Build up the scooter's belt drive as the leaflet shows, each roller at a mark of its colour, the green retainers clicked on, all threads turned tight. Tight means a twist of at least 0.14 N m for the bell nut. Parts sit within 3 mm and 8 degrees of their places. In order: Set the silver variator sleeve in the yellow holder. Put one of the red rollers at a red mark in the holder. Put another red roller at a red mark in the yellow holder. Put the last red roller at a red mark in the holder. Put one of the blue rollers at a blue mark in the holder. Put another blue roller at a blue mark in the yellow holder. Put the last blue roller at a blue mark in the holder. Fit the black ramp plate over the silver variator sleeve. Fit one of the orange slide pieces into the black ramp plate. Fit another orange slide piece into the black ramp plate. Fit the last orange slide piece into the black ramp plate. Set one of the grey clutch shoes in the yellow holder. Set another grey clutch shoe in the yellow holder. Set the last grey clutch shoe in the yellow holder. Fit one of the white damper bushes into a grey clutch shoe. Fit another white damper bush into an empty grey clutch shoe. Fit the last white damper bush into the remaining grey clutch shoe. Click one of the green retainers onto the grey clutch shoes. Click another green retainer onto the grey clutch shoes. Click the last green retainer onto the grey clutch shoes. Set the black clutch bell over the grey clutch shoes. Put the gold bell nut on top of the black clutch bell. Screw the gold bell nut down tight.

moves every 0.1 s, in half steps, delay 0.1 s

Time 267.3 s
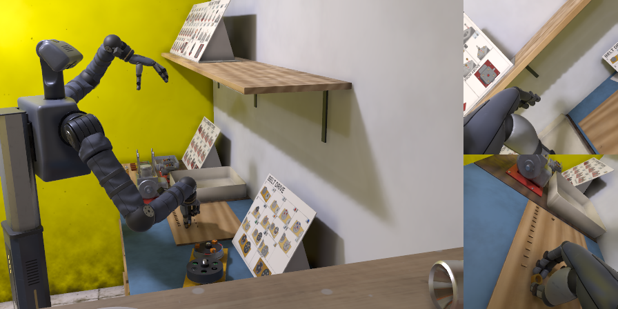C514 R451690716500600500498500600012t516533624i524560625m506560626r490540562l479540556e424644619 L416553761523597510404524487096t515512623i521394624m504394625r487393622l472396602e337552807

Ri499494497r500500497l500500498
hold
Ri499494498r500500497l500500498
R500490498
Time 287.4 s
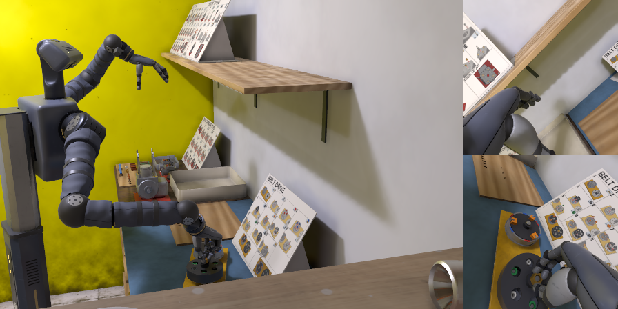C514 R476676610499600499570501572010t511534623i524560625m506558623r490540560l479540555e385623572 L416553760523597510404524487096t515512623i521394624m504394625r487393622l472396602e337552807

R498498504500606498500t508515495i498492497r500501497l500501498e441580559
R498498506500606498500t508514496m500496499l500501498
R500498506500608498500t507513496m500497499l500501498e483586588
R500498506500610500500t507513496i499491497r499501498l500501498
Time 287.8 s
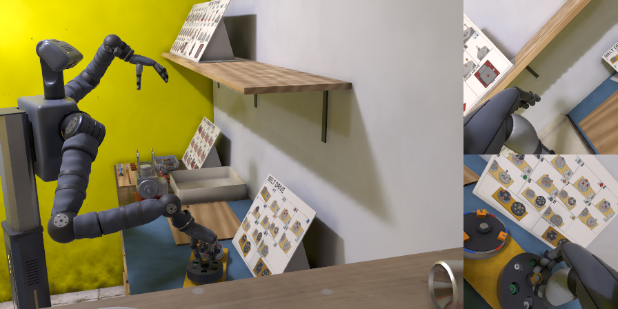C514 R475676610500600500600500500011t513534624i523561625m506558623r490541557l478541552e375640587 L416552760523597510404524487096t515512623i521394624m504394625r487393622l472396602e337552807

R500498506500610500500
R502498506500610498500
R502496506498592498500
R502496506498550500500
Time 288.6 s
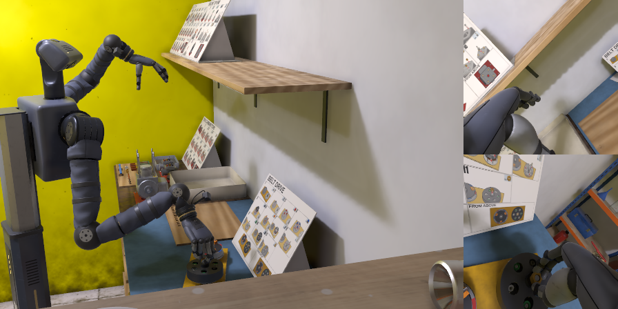C514 R475676610500600500567500426011t513534624i524561625m506558624r490542556l478542551e384655611 L416552760523597510404524487096t515512623i521394624m504394625r487393622l472396602e337552807

R504498504t501501500i500499500m500499500r500501500
Rt500499500i500501500m500501500r500499500
Rt500498500i500503500m500503500r500499500
Rt501497500i500504500m500504500
Rt501497500m500504500
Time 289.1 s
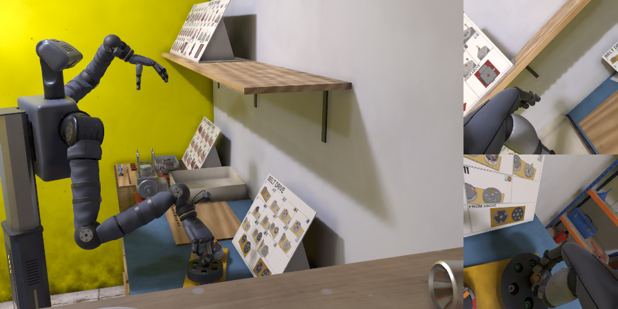C514 R475676611500600500567500426016t513531624i524563625m506561624r490541556l478542551e385655611 L416553761523597510404524487096t515512623i521394624m504394625r487393622l472396602e337552807

Ri500501500
hold
R500500500500484500500
R500500500500442500500t500499500r500500501l500499501
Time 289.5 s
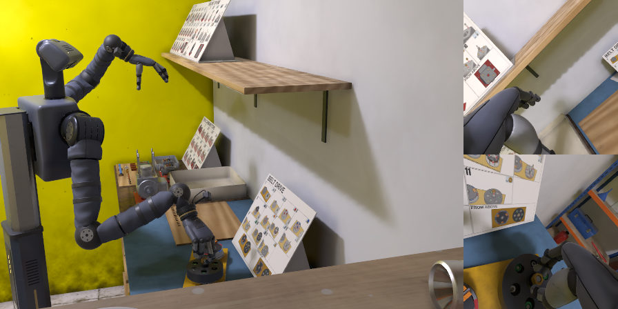C514 R476676611500600500568500427021t513529624i524565625m506564624r490541556l478542551e384654610 L416553761523597510404524487096t515512623i521394624m504394625r487393622l472396602e337552807

R500500498500406500500r500500502e451452404
R498500498500394500500l500500501
R498498500502392500500t501499500i500501500m500501501r500499504l500500503
R500498500502392500500m500502501r500499504l501499503
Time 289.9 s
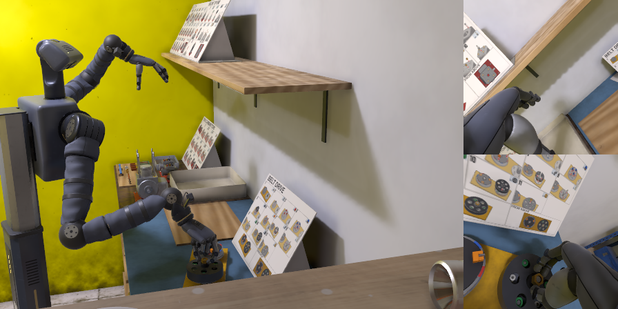C514 R475676611499600499599501486021t513528624i524565625m506564624r490541558l478541552e376641588 L415552760523597510404524487096t515512623i521394624m504394625r487393622l472396602e337552807

R500498500502394498500l501497504
R500500500502396498500i500501500r500500502l501498503e535418432
R502500498502400500500r500500502l501499503
R502498498502400500500r500500502e568458477
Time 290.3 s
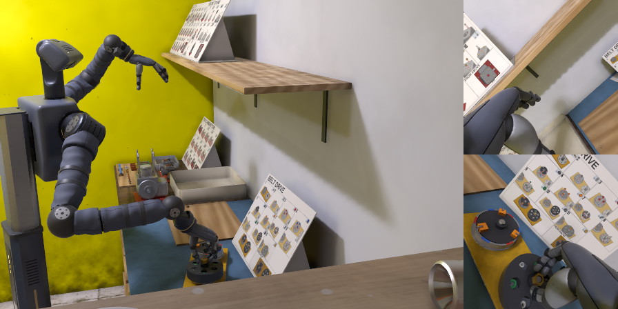C514 R475676611500600499580501561024t514527624i524566625m506566625r490540562l478539557e383624573 L416553761523597510404524487096t515512623i521394624m504394625r487393622l472396602e337552807

R502498500502398500500r500500502l500500502
R502498502502394500500r500500502
R500498502500392500500r500500502
R500498500500392500500l500500501
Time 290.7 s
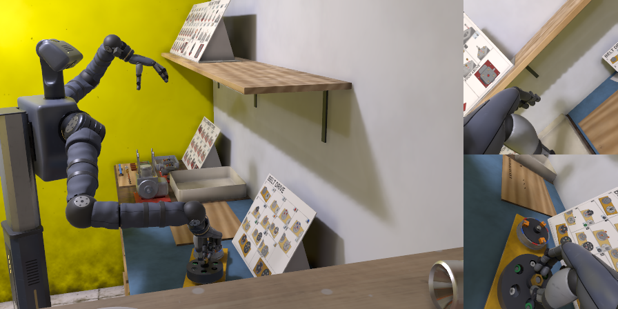C514 R475676611500600500514500599024t514528624i524567625m506566625r490540565l478539559e402617573 L416553761523597510404524487096t515512623i521394624m504394625r487393622l472396602e337552807

R500500500500392500500t501503500i500497500m500497500r500500501
R500500500500392500500t501504500i500496500m500496500
R502498498500408500500t500499500m500496500
R502498498500484500500i500496500m500497500
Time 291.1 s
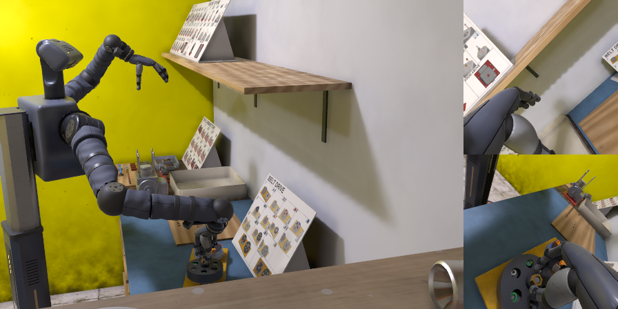C514 R476676611500600500438500579020t515528624i524564625m506563625r490540566l478539560e421610579 L416553760523597510404524487096t515512623i521394624m504394625r487393622l472396602e337552807

R498500502500564500500t500503500i499500500m500499500
R494502500500600500500t501512498i499497499m500497499r500500498l501501498
R498498498500608500500t502520495i499494498m500494497r500500497l501501497
R498500498500610500500t503523492i499491497m500492496r500500497
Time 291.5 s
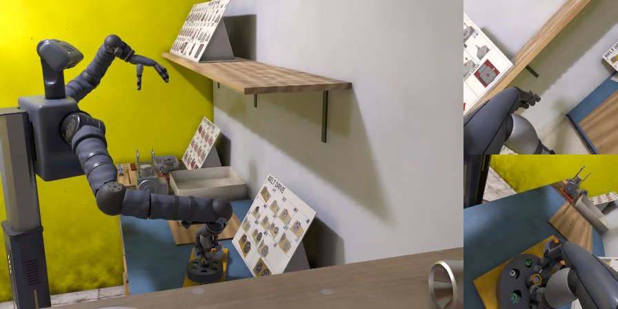C514 R476676611500600500478500597016t513530624i523561625m506560624r490540565l479539558e407615573 L416553760523597510404524487096t515512623i521394624m504394625r487393622l472396602e337552807

R498500502500610500500r500500497l501500497e396528483
R498498504500608498500t504521493i499491497m499492497r500500497
R496498504500604498500t505520493l500500498e412532505
R498498504500602498500r500500497l500500498e422552525
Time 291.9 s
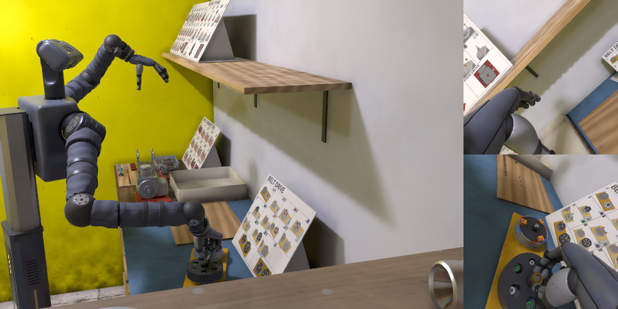C514 R476676610499600499555501583011t512533624i524560624m506559624r490540561l479539555e387621571 L416553761523597510404524487096t515512623i521394624m504394625r487393622l472396602e337552807

R498498504500600498500i498491497l500500498
R500498504500602498500e453570552
R500498506500606498500r500501498l500501498
R500498504500608498500
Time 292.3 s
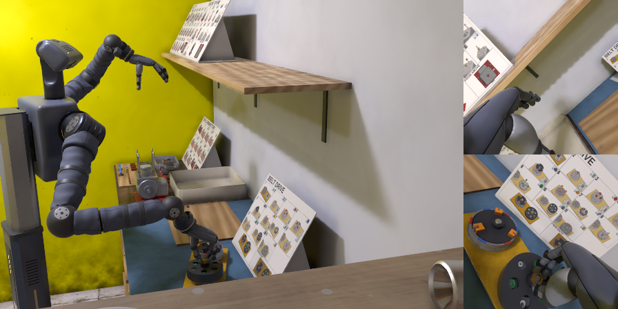C514 R475676610499600500598501522011t513533623i523560624m505559624r490540559l479539553e376636582 L416553760523597510404524487096t515512623i521394624m504394625r487393622l472396602e337552807

R502498504500610498500t504517494
R502498504498610500500t502508498i499496499m500497499
R502498504498606500500t499500500i500501500m500501500r500499501l500499501
R502496504500544500500t499498500i500502500m500502500
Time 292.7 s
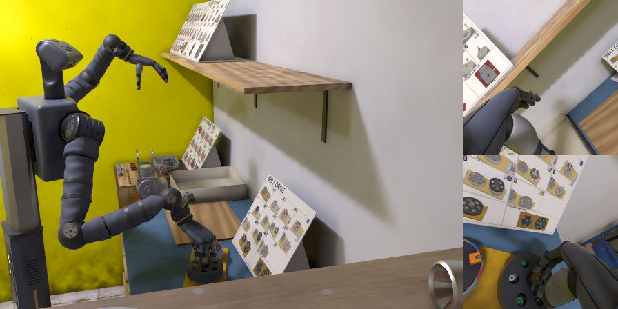C514 R475676610500600500583500444012t514532624i523561625m505559624r490541557l478540552e382652604 L415552761523597510404524487096t515512623i521394624m504394625r487393622l472396602e337552807

R502498504500458500500t500498500i500503500m500503500
R500498500500406500500t501497500i500503500m500502500
R498498498500394498500i500501500m500502500e465424392
R500498500500392498500
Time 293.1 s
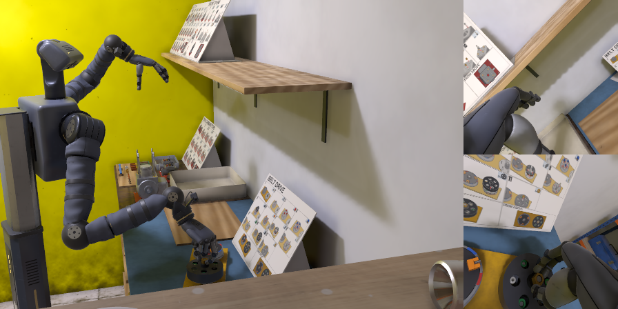C514 R475676611499600500597501474019t513529624i523564625m505563624r490540558l478539553e376642590 L416553760523597510404524487096t515512623i521394624m504394625r487393622l472396602e337552807

R502498502500392500500
R502498502502394500500m500501500e527408424
R502498500502398500500t501499500i500502500m500502500r500500503l500500503
R502498500502400498500m501502500r500500504l501500503e558450469
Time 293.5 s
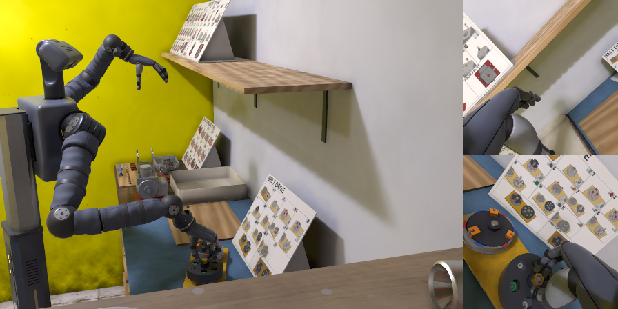C514 R475676611499600499586501551020t513528624i523564625m505564624r490540558l478539553e382623572 L416553761523597510404524487096t515512623i521394624m504394625r487393622l472396602e337552807

R502498500502400498500t502499501i500502501m501502501r500499503
R502500500502396500500r500500502l500500502
R502498502502394500500i500501500r500500502l500500502
R500498502502392500500r500500502
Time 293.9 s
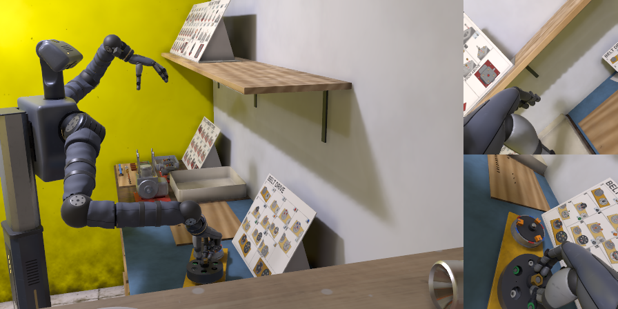C514 R475676611500600500526500597024t515527625i523566626m506566625r491539562l478539556e399617571 L416552761523597510404525487096t515512623i521394624m504394625r487393622l472396602e337552807

R500500502500392500500r500500502l500500502
R500500500500392500500t500506500i500496501m500495500r500501503l500500503
R500498498500392500500i500497501
R502496498500434500500t500501500i500495500m500495500
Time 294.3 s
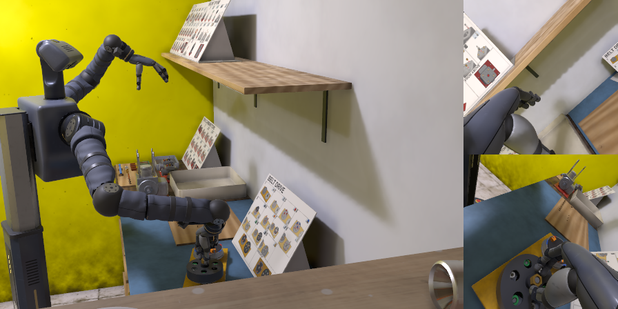C514 R475676611500600500447500585021t515529625i523565626m506564626r491540566l478539559e420609577 L416553761523597510404524487096t515512623i521394624m504394625r487393622l472396602e337552807

R500498502500518500500t499505498i500499499m500499499r499500500l501500500
R496502502500582500500t500510497i500497499m500498499r499500498l501500498
R496500500500606500500t501514496i499495498m500497498r500500497
R496500500500610500500t503520494i499493498m500494497r500500497l501500497
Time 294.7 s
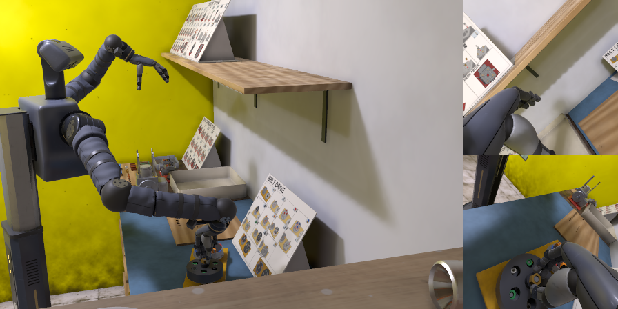C514 R476676611500600500466500594015t514531624i523562625m506561625r490540565l479539559e411612573 L416553761523597510404524487096t515512623i521394624m504394625r487393622l472396602e337552807

R498500500500610500500t504522493i499493498m500494497r500500497e396530479
R498498502500610500500t506521492i499493497m499494497r500500497l501500497
R496498504500610498500t507521492i499491497m499493497r500500497e402526495
R498498504500608498500t508520493r500500497l500500498e406562523
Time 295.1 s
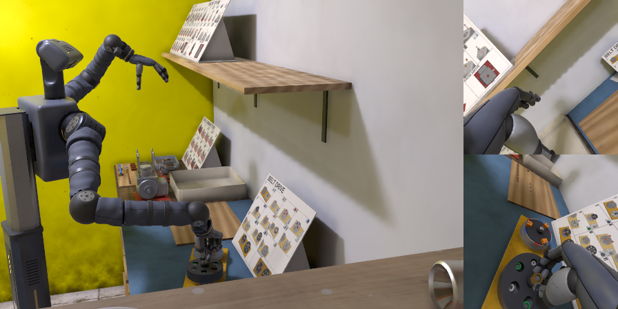C514 R476676610499600499545501589010t511534623i523561624m506559623r490540562l479539556e390618570 L416553760523597510404524487096t515512623i521394624m504394625r487393622l472396602e337552807

R498498504500604498500t508520493r500500497l500500498e420582547
R498498506500602498500m500493498l500500498
R500498506500604498500t508517494m500494498r500501498l500501498e461578566
R500498506500608498500t508516495i498492497m500495498
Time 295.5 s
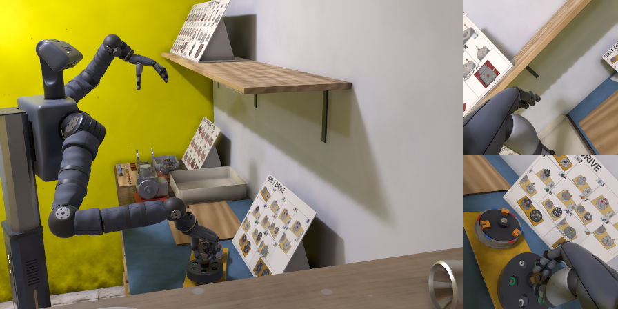C514 R475676610499600500595501532010t511535623i524561625m505558624r490540558l479540553e376634581 L416552760523597510404524487096t515512623i521394624m504394625r487393622l472396602e337552807

R500498506500610498500t508514496i498492498r500501499l500501499
R502498504500610498500t508513496i498493498m500497499r500501499l500501499
R502498504500610500500
R502496506498596500500t507512496m500498499r499501499l500501499
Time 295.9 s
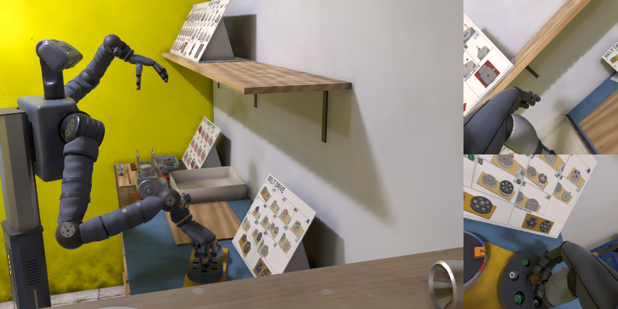C514 R475676610500600501588501453011t513534624i524561625m505558624r490541557l478541552e380651603 L415552760523597510404524487096t515512623i521394624m504394625r487393622l472396602e337552807

R504496506498556500500t506511497i499493498r499501499
hold
Rr500501499
R502498502500500498500
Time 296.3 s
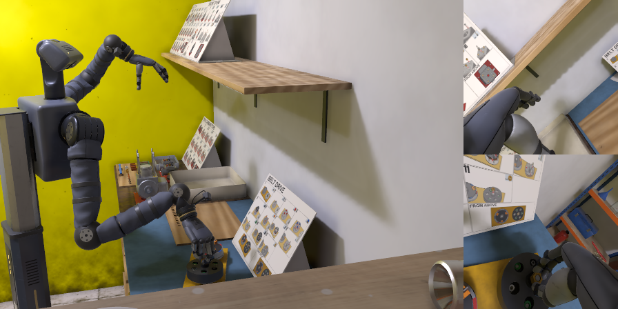C514 R475676610499600500567501426011t513534624i524562625m505559624r490542556l478542551e385655610 L416552760523597510404524487096t515512623i521394624m504394625r487393622l472396602e337552807

hold
Rt506510497
Rt504507498i499495498m500499499
Rt501502500i500499500m500499500
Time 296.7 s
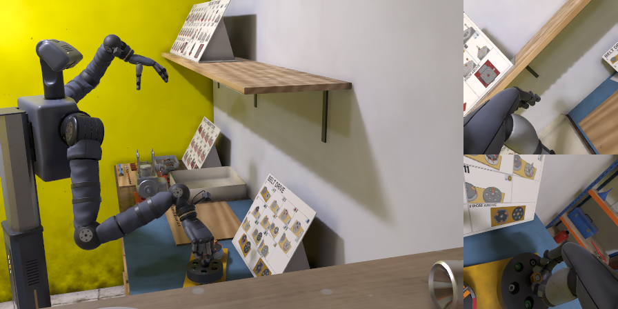C514 R475676610500600500567500426011t514534624i524562625m505559624r490543556l478542551e384655610 L416552760523597510404524487096t515512623i521394624m504394625r487393622l472396602e337552807

R504500504500488498500t500499500i500501500m500501500
R504500502500446500500t500498500i500502500m500502500
R502500502500408500500t500497500i500504500m500504500e453452408
R500498500502394498500t500496500i500504500m500504500
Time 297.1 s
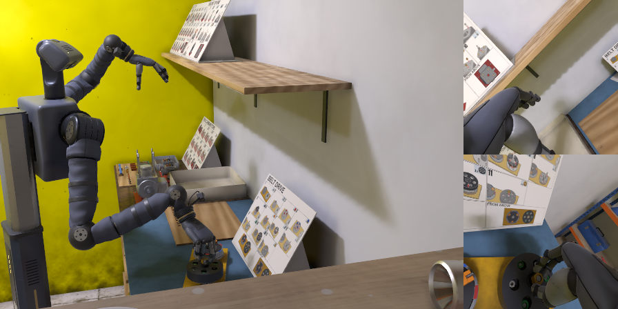C514 R475676611499600499590501455017t513531624i524564625m505562624r490543556l478542551e379649600 L416553761523597510404524487096t515512623i521394624m504394625r487393622l472396602e337552807

R500498500502392498500i500502500
R500498500502392498500
R502498502502394500500t501499500m500501500r500499502l500499501
R502498500502398500500t502499500m501502501r500498506l501498505e537418432
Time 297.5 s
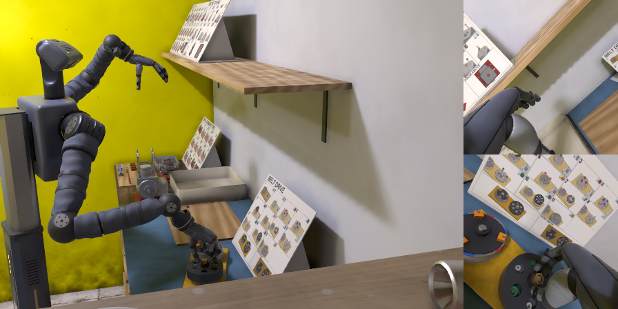C514 R475676611499600499594501535022t513528624i524566625m505565624r490542556l478542551e378630577 L415553761523597510404524487096t515512623i521394624m504394625r487393622l472396602e337552807

R502498498502402500500r500499505l500498504
R502498498502402498500t501499500r500499503l501498504
R500498500502398500500r500500502l501498503
R500500502502394500500r500500502
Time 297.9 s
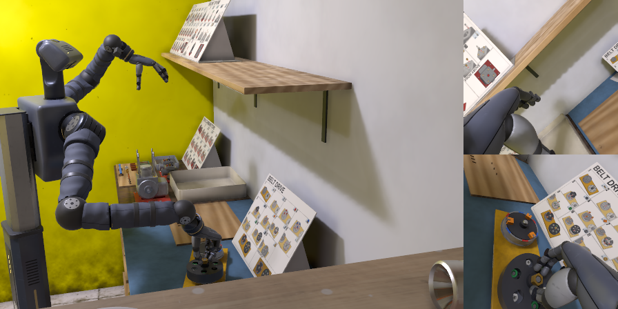C514 R475676611500600499545501589024t515527624i524566625m506566625r490540561l479539556e391619571 L416552760523597510404524487096t515512623i521394624m504394625r487393622l472396602e337552807

R500500502502392500500r500500502l500500502
R500498502502392500500r500500502
R500498502500392500500t500503500i500497500m500497500r500500503l500501502
R500498500500392500500t500504500i500495500m500496500
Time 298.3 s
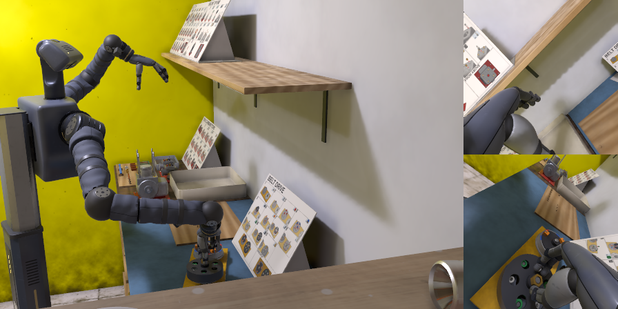C514 R475676611500600500465500594023t515527624i524566625m506566625r490541564l479539559e413612575 L416553760523597510404524487096t515512623i521394624m504394625r487393622l472396602e337552807

R500498498500404500500t500499500m500495500
R502498500500476500500t500502500i499500500m500500499
R500500502500558500500t500509498i499498499m500498499r500500499l500500499
R496502500500598500500t501519495i499493498m500494498r500500497l501500497
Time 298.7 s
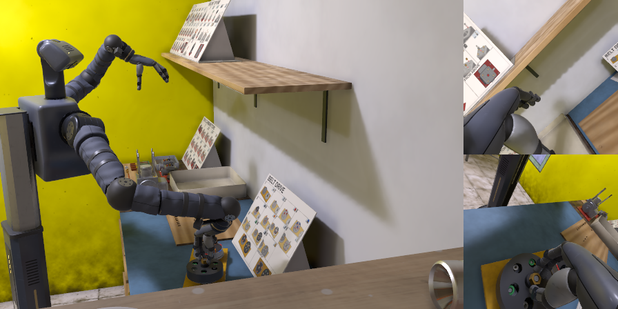C514 R476676611500600500448500586018t515529624i523562625m506562624r490541566l479539559e418610576 L416553761523597510404524487096t515512623i521394624m504394625r487393622l472396602e337552807

R496500498500608500500t503524492i499490497m499490497
R496500500500610500500r500500497l501501497
R496498502500610500500t507522492i498489496m500493497r500500497l501500497
R496498502500610500500t508520493l500500498
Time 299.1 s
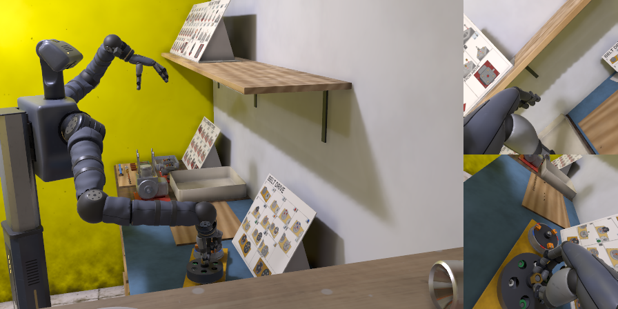C514 R476676610499600500526501596010t510534623i524560625m506557623r490541562l479540556e397617571 L416553760523597510404524487096t515512623i521394624m504394625r487393622l472396602e337552807

R496498504500608498500t509520493r500500497l500500498e404542509
R496498504500606498500t510519494i498490497l500500498e412576541
R496498504500606498500t510517495i498491497m500495498r500501497l500501498e429584557
R496498506500608498500t510515495m499496498l500501498
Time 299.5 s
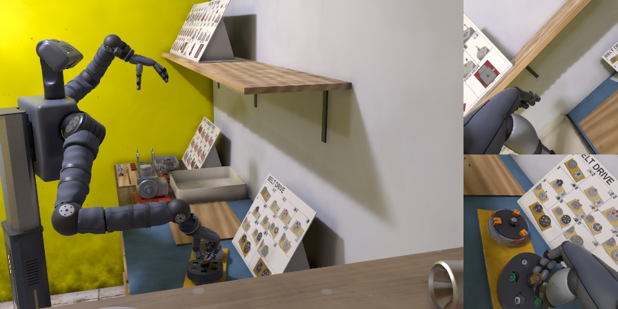C514 R476676610499600500588501548010t511534623i523561625m506558624r490541559l479540553e379630578 L416552760523597510404524487096t515512623i521394624m504394625r487393622l472396602e337552807

R498498506500608498500t510513497i499493498e471582580
R498498506500608500500t509511497i499494498m500497499r499501498l500501499
R500498506500610500500t508509498m500498500r500501499
R502498506500610498500t502504499i499497499m500499500
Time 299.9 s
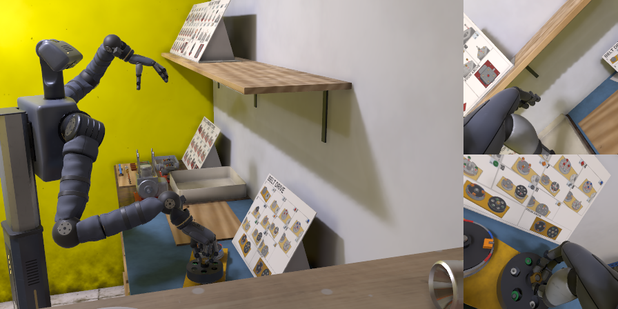C514 R475676610499600500595501470011t513534624i524562625m506558624r490542556l478541551e377647597 L415552760523597510404524487096t515512623i521394624m504394625r487393622l472396602e337552807

R502498506500604498500t498500500i499500500m500500499r500499501l500499501
R502498506498536500500t498499500i500502500m500502500r500499501
R502498504498450500500t499497500i500503500m500503500
R500498500500404500500t500496500i500504500m500503500
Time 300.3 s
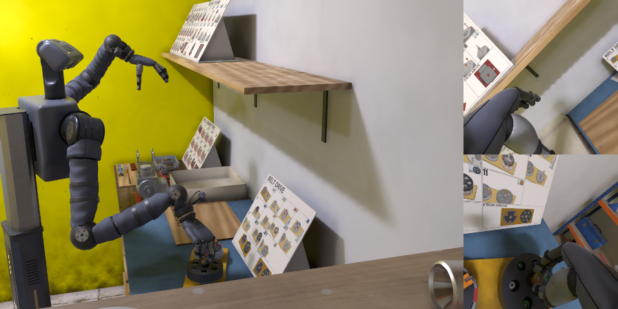C514 R476676611499600500586500448016t511531624i523563625m505561624r490541557l478540552e380652604 L416553761523597510404524487096t515512623i521394624m504394625r487393622l472396602e337552807

R500498500502394498500t500497499i500502500m500502499
R500498502502392498500
R500498502500392500500
R502498500502394500500
